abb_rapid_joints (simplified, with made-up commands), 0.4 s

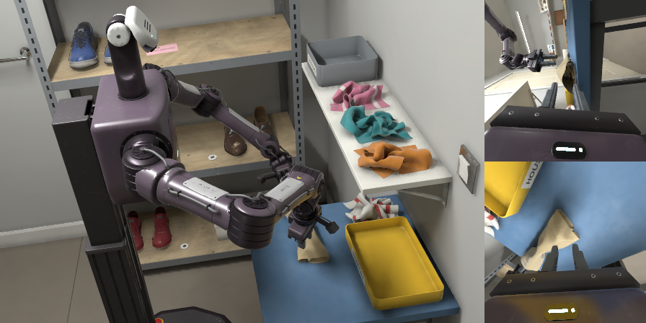R joints 85 46 -105 104 -58 0 7, 460 -126 80, 3 28 -96, -65 -72 -23, 28. L joints 41 42 -82 56 -18 75 105, 475 137 26, 3 -100 1, 22 0 -98, 30. Torso joints 762. Base. Camera 240 -1318 1207, 4 82 -57, 99 -12 -9
T_ROB_R: MoveAbsJ [85.2,46.5,-104.8,103.9,-58.2,0.1,6.6], v10, fine, tool0;
T_ROB_R: g_MoveTo 27.5;
T_ROB_L: MoveAbsJ [40.5,41.9,-81.9,55.6,-18.5,74.8,105.0], v10, fine, tool0;
T_ROB_L: g_MoveTo 30.2;
Set_torso [761.8];
Set_base [0.0,0.0,0.0];

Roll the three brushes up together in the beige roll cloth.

T_ROB_R: MoveAbsJ [83.0,46.8,-102.4,103.7,-60.7,-1.8,22.9], v30, fine, tool0;
T_ROB_L: MoveAbsJ [40.0,43.2,-82.3,58.4,-16.6,74.0,101.6], v30, fine, tool0;
Set_base [0.0,-0.1,0.0];
